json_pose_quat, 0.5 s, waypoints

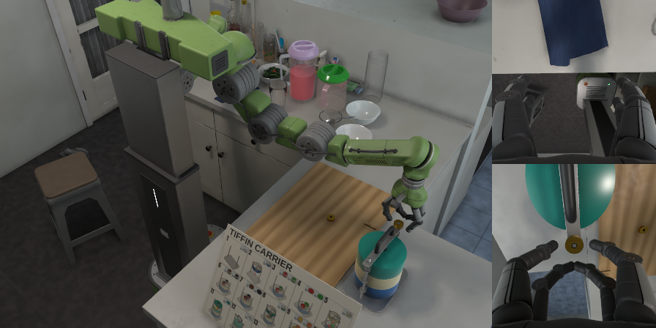R 148 -783 203, 0 0 -100, 6 100 0, 46, tips 18 -31 146, 18 31 146, -18 5 142, -18 -5 142. L 459 263 151, 0 0 -100, 0 -100 0, 126, tips 18 74 147, 18 -74 147, -18 -74 147, -18 74 147. Base. Camera -818 -1088 1253, 54 52 -66, 66 -75 -5
{"right": {"position": [0.148, -0.783, 0.203], "rotation": [0.002, -0.029, -1.000, 0.001], "gripper": 0.046, "thumb": [0.018, -0.031, 0.146], "index": [0.018, 0.031, 0.146], "middle": [-0.018, 0.005, 0.142], "ring": [-0.018, -0.005, 0.142]}, "left": {"position": [0.459, 0.263, 0.151], "rotation": [0.001, -1.000, 0.000, 0.000], "gripper": 0.126, "thumb": [0.018, 0.074, 0.147], "index": [0.018, -0.074, 0.147], "middle": [-0.018, -0.074, 0.147], "ring": [-0.018, 0.074, 0.147]}, "base": [0.000, 0.000, 0.000]}

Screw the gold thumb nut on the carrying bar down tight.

{"right": {"position": [0.148, -0.778, 0.203], "rotation": [-0.001, 0.110, -0.994, -0.001], "gripper": 0.030, "thumb": [0.018, -0.022, 0.145], "index": [0.018, 0.020, 0.145], "middle": [-0.018, 0.016, 0.144], "ring": [-0.018, -0.016, 0.144]}, "left": {"rotation": [0.001, -1.000, 0.000, -0.001]}}
